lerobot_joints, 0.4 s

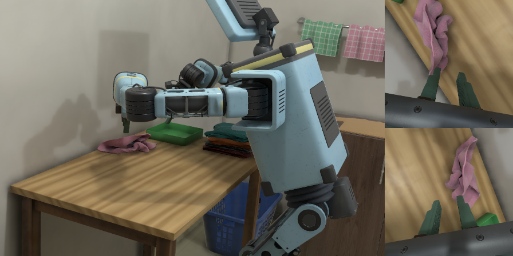R joints 108 32 -83 118 61 -83 7, 498 -61 953, 43 18 -89, 89 -23 38, 29. L joints 109 34 -85 93 -97 65 -86, 590 88 932, 25 -37 -89, -51 73 -45, 30. Torso joints 415. Base. Camera -375 1755 1461, 37 -89 -26, -91 -40 8
{"right_j1.pos": 107.7, "right_j2.pos": 31.9, "right_j3.pos": -82.9, "right_j4.pos": 118.2, "right_j5.pos": 60.8, "right_j6.pos": -82.7, "right_j7.pos": 7.3, "right_grip.pos": 26, "left_j1.pos": 108.8, "left_j2.pos": 33.7, "left_j3.pos": -85.2, "left_j4.pos": 92.8, "left_j5.pos": -97.3, "left_j6.pos": 64.7, "left_j7.pos": -85.9, "left_grip.pos": 27, "t1.pos": 415.1, "forward.pos": 0.0, "left.pos": 0.0, "turn_left.pos": 0.0}

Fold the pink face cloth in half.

{"right_j1.pos": 107.7, "right_j2.pos": 32.1, "right_j3.pos": -83.9, "right_j4.pos": 114.3, "right_j5.pos": 58.7, "right_j6.pos": -81.0, "right_j7.pos": 8.4, "right_grip.pos": 26, "left_j1.pos": 107.8, "left_j2.pos": 25.4, "left_j3.pos": -83.4, "left_j4.pos": 72.1, "left_j5.pos": -89.9, "left_j6.pos": 65.7, "left_j7.pos": -117.8, "left_grip.pos": 27, "t1.pos": 415.4, "forward.pos": -0.1, "left.pos": -0.2, "turn_left.pos": 0.0}
